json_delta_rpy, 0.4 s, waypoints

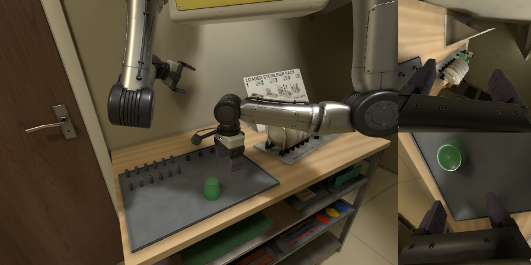R -17 30 114, 0 0 -100, 78 62 0, 72. L 277 248 309, 65 -61 -45, 24 -39 89, 94. Base. Camera -530 -31 474, 86 25 -45, 25 -97 -6

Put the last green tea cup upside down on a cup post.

{"right": {"position": {"x": -50.4, "y": 45.9, "z": -25.4}, "rotation": {"roll": 0.2, "pitch": 0.1, "yaw": 0.0}}, "left": {"position": {"x": 0.0, "y": 0.1, "z": 0.2}}}
